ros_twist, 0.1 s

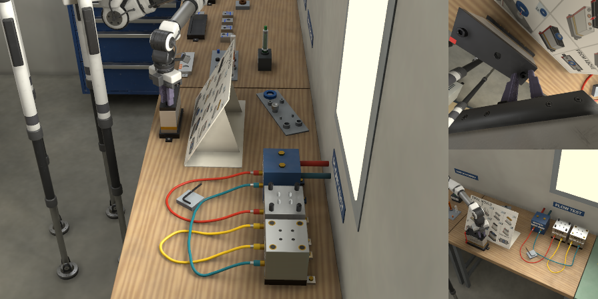R 308 -449 146, 0 0 -100, 50 -86 0, 22. Base. Camera -67 -2181 1230, 25 76 -59, 95 -32 -1

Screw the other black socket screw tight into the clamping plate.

twist: {linear: {x: 0.000, y: 0.000, z: 0.000}, angular: {x: 0.00, y: 0.00, z: 0.00}}
gripper: {position: 0.000}
cmd_vel: {linear: {x: 0.000, y: 0.000}, angular: {z: 0.00}}
